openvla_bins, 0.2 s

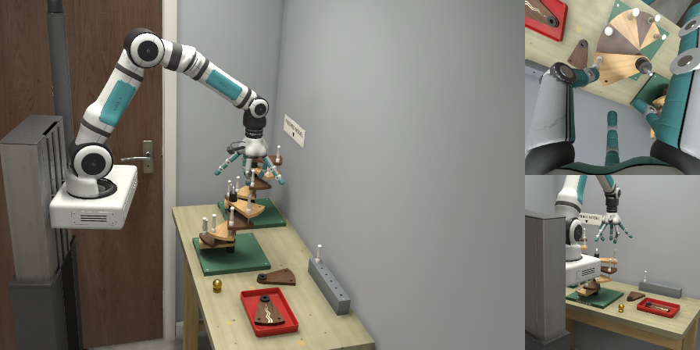R -38 7 1798, -6 92 39, 21 -37 91, 70, tips 0 -44 147, 112 -36 130, 25 35 147, -25 34 147, -113 -37 129. Base. Camera 1017, 7 -92 -38

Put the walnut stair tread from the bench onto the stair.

156 140 111 128 132 131 146 128 122 128 128 128 128 131 132 128 125 133 128 128 128 128 128 128 128
